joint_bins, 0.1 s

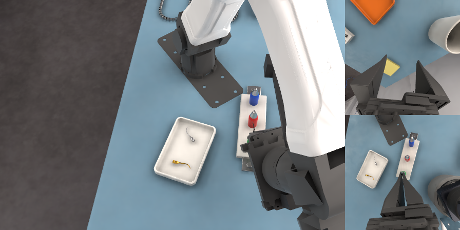R joints 79 27 100 84 88 3, 91 -95 906, -14 -50 -86, -96 26 0, 4. L joints 1 26 75 80 91 1, 397 296 959, -3 2 -100, 0 100 2, 75. Camera 334 140 1470, -24 -50 -83, -85 52 -7

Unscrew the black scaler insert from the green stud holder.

127 128 128 128 127 130 57 128 128 128 128 128 128 255
